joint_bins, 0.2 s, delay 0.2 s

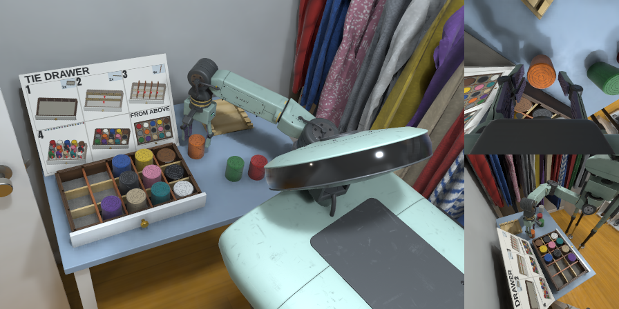R joints 67 103 -81 95 -76 98 -85, 718 -161 74, 0 0 -100, -91 -42 0, 63. Torso joints 580. Base. Camera -74 469 1056, 49 -50 -72, -61 -78 12

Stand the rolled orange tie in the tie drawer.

128 128 128 128 128 128 128 95 128 128 128 128
